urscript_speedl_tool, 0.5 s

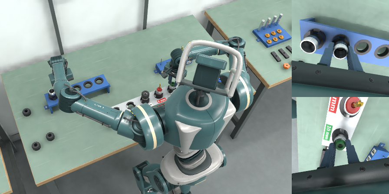R 223 1367 1038, 1 100 -1, -83 1 55, 25. L -346 1394 997, 0 100 1, 89 0 45, 31. Base. Camera 2307, 5 82 57, 100 -6 0

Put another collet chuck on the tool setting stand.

speedl(in_tool([0.001, 0.000, 0.003, 0.00, 0.00, 0.00]), a=5) # right
rq_move(162) # right
speedl(in_tool([0.000, 0.000, 0.001, 0.00, 0.00, 0.00]), a=5) # left
rq_move(205) # left
set_base([0.000, 0.000, 0.000])
